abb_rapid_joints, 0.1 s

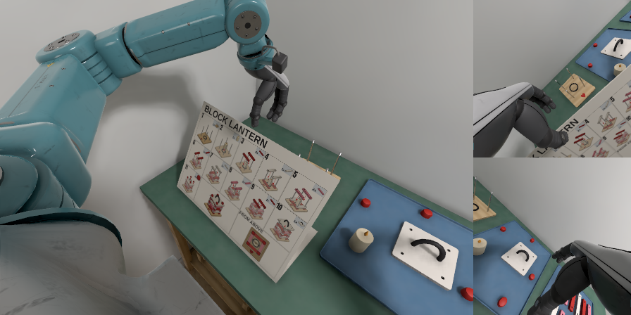R joints 56 42 -42 121 40 -98 51, 494 -206 246, 0 0 -100, 100 0 0, 96, tips 15 -12 123, 21 106 124, 4 106 125. L joints 93 63 -72 110 78 -88 43, 475 302 310, -23 1 -97, -97 4 23, 51, tips 15 -15 124, 21 -80 125, 4 -81 125. Torso joints 350. Base. Head 43 44. Camera 114 56 609, 52 48 -70, 68 -73 0
T_ROB_R: MoveAbsJ [55.5,42.1,-42.3,121.1,39.9,-98.1,51.4], vmax, fine, tool0;
T_ROB_R: g_MoveTo 96.0;
T_ROB_R: Set_thumb [15.0,-12.0,123.1];
T_ROB_R: Set_index [21.2,105.6,124.3];
T_ROB_R: Set_middle [4.0,106.3,125.3];
T_ROB_L: MoveAbsJ [92.9,63.0,-72.4,109.7,78.0,-87.7,42.6], vmax, fine, tool0;
T_ROB_L: g_MoveTo 50.7;
T_ROB_L: Set_thumb [15.2,-14.9,124.3];
T_ROB_L: Set_index [21.0,-79.9,125.5];
T_ROB_L: Set_middle [4.2,-81.2,125.3];
Set_torso [349.7];
Set_base [0.0,0.0,0.0];
Set_head [42.8,44.4];

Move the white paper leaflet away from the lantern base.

T_ROB_R: MoveAbsJ [55.6,42.1,-42.2,121.1,40.0,-98.2,51.4], vmax, fine, tool0;
T_ROB_L: MoveAbsJ [90.6,64.9,-73.2,110.8,76.8,-85.2,42.5], vmax, fine, tool0;
T_ROB_L: g_MoveTo 41.6;
T_ROB_L: Set_thumb [15.3,-21.9,123.3];
T_ROB_L: Set_index [21.0,-73.9,124.5];
T_ROB_L: Set_middle [4.2,-76.9,125.3];
Set_base [-0.1,-0.2,0.0];
